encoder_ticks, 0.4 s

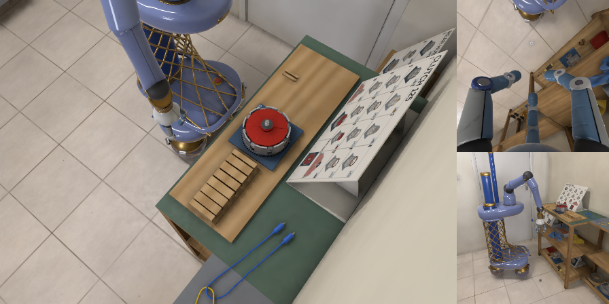R joints 67 59 13 111 -47 16 -29, 281 -330 681, -1 1 -100, 97 25 -1, 46, tips 0 -31 146, 27 15 147, -27 16 146. Torso joints 537. Base. Camera 870 -659 1838, -29 29 -91, 78 63 -5
2813,2723,2195,3313,1512,2228,1718,46,0,-31,146,27,15,147,-27,16,146,537,0,0,2048

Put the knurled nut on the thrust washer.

2751,2904,2115,3179,1497,2143,1744,46,0,-31,146,27,15,147,-27,15,146,538,0,0,2048
